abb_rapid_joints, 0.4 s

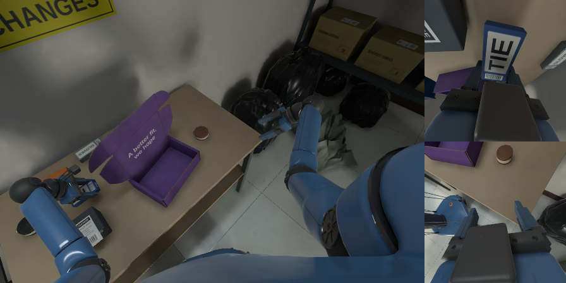R joints 36 31 69 45 -108 -93, 572 -387 167, 25 65 -72, 93 -36 0, 83. L joints 31 14 92 26 -98 84, 523 374 102, 31 -31 -90, 91 37 19, 54. Torso joints 732. Base. Camera 101 -19 848, 56 -16 -81, -27 -96 0
T_ROB_R: MoveAbsJ [36.1,31.3,69.3,45.1,-107.9,-93.0], vmax, fine, tool0;
T_ROB_R: g_MoveTo 83.0;
T_ROB_L: MoveAbsJ [31.3,13.5,92.3,25.6,-98.2,84.0], vmax, fine, tool0;
T_ROB_L: g_MoveTo 53.8;
Set_torso [732.4];
Set_base [0.0,0.0,0.0];

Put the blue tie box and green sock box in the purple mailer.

T_ROB_R: MoveAbsJ [36.1,31.3,69.2,45.1,-107.9,-93.0], vmax, fine, tool0;
T_ROB_L: MoveAbsJ [31.8,4.7,108.9,26.2,-99.2,68.0], vmax, fine, tool0;
T_ROB_L: g_MoveTo 50.3;
Set_base [-0.2,0.0,0.0];
